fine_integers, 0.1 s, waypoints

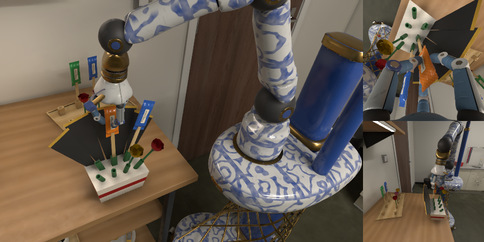R 477 -163 243, 2 -11 -99, 11 -99 11, 21, tips 0 -11 146, 19 11 146, -19 10 146. Base. Camera 663 442 762, -44 -65 -62, -87 47 12
47656,-16306,24268,30266,1630,271,2071,0,-1107,14612,1940,1116,14563,-1902,1029,14601,0,0,0

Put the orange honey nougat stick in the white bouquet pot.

47587,-16260,23854,30204,1627,392,587,0,-323,14238,981,552,14162,-922,466,14146,24,7,0
